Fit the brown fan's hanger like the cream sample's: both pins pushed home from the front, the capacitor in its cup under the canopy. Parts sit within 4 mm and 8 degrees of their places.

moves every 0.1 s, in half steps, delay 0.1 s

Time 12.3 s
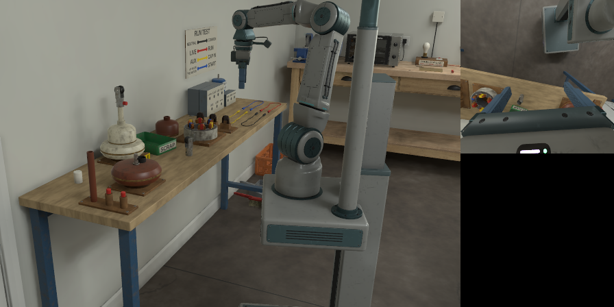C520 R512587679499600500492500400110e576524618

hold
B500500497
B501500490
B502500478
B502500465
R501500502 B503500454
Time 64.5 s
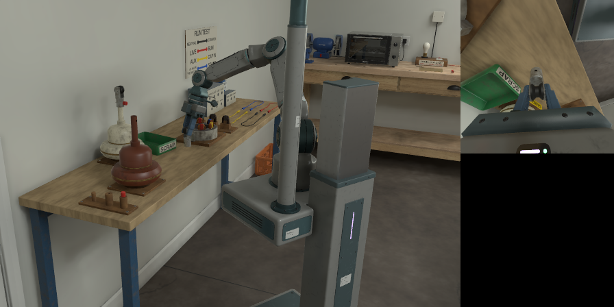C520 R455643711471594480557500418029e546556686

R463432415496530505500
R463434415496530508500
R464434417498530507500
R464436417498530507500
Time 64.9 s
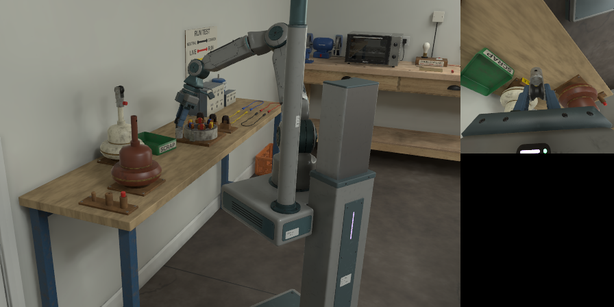C520 R448629694464592485539500408029e546543673

R463436415498530507500
R464434417498530507500
R464434419499530508500
R463436418499528508500
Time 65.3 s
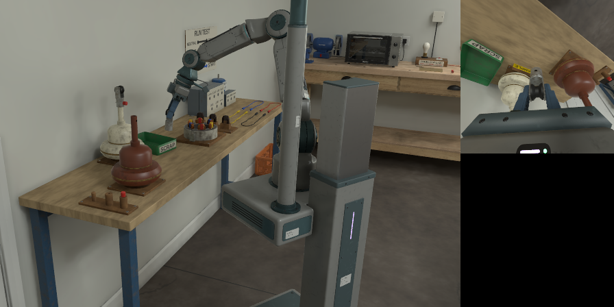C520 R441616677457590492518500402029e544531656

R466436418500528507500
R466434418500530507500
R466434418500530507500
R466434418500530507500
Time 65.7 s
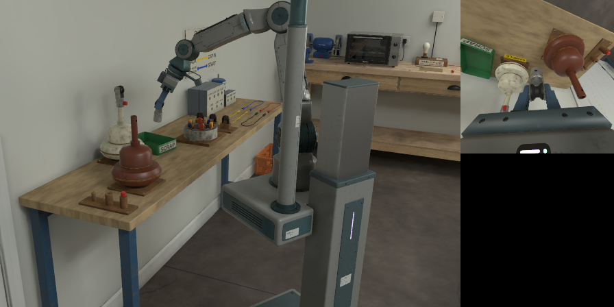C520 R434603660451587502497501400029e543523637

R466436418500530507500
R465438421500528507500
R469440426500528507500
R473456438502524506500
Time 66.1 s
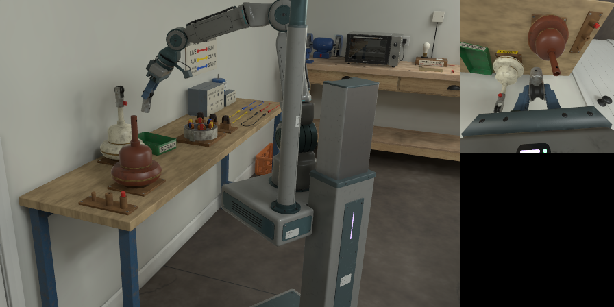C520 R427590643449585512477500403029e542521623

R479480448501520504500
R485506466500512503500
R492526483500506503500
R498528494
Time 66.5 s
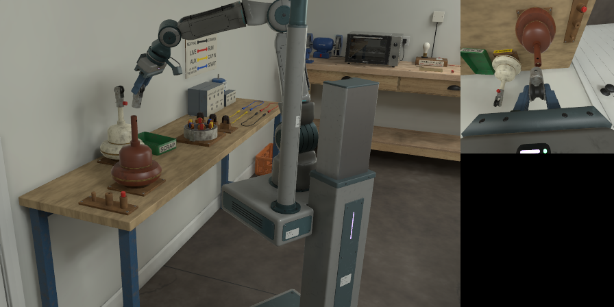C520 R422585632448583520464500407029e539521621

R502516499500502500500
R500504500
hold
hold
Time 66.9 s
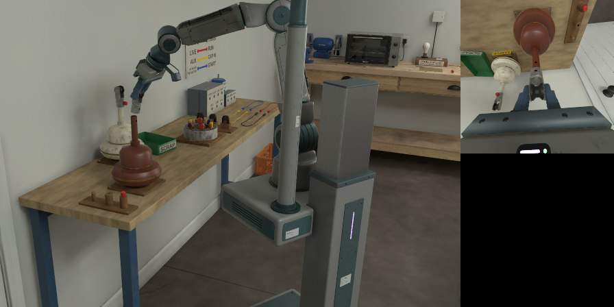C520 R422589631448583521462500407029e538521622

R498510501
R497520502498498501500
R492520503
R491508504500500500500
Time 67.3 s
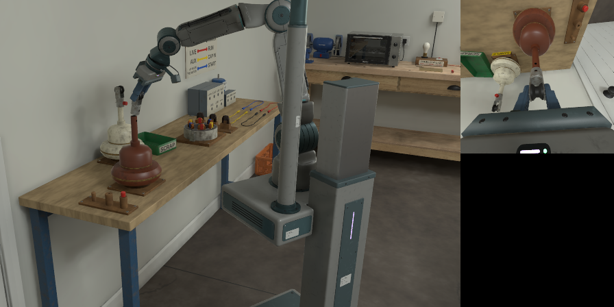C520 R422591632448583521463499407029e538522623

R491502504496504495500
R492504503494508489500
R494506505491512484500
R494506502491512482500
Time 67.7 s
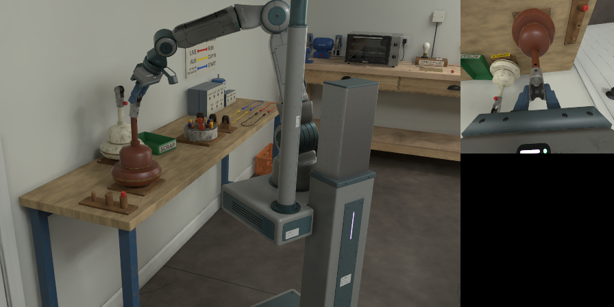C520 R420593632451585520460499408029e534523626

R498506501492510483500
R501508502494508489500
R503510500496504495500
R502512499499498498500
